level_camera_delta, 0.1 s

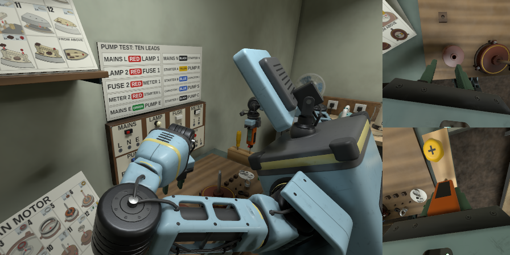R 367 475 1175, 3 100 -2, 67 -1 74, 42. L -58 432 611, -14 97 21, 84 0 54, 45. Base. Camera 651, 0 33 94, 100 -1 0

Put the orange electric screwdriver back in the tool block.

R500513499500500500490 L500500499 B500500500
